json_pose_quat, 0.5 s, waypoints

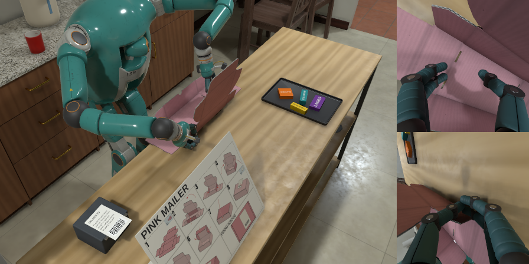R 583 -172 38, 2 70 -71, 15 -71 -69, 0, tips 0 -5 144, 12 3 146, -12 4 146. L 489 84 50, 27 -5 -96, 43 -89 17, 58, tips 0 38 145, 12 -37 146, -12 -37 147. Base. Camera 1178 -984 995, -43 60 -68, 81 58 0
{"right": {"position": [0.583, -0.172, 0.038], "rotation": [0.377, -0.923, -0.067, -0.039], "gripper": 0.000, "thumb": [0.000, -0.005, 0.144], "index": [0.012, 0.003, 0.146], "middle": [-0.012, 0.004, 0.146]}, "left": {"position": [0.489, 0.084, 0.050], "rotation": [0.056, 0.963, 0.232, 0.126], "gripper": 0.058, "thumb": [0.000, 0.038, 0.145], "index": [0.012, -0.037, 0.146], "middle": [-0.012, -0.037, 0.147]}, "base": [0.000, 0.000, 0.000]}

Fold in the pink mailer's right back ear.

{"right": {"position": [0.583, -0.172, 0.037], "middle": [-0.012, 0.004, 0.145]}, "left": {"position": [0.485, 0.035, 0.042], "rotation": [-0.034, 0.979, 0.016, 0.203], "index": [0.012, -0.036, 0.147]}}
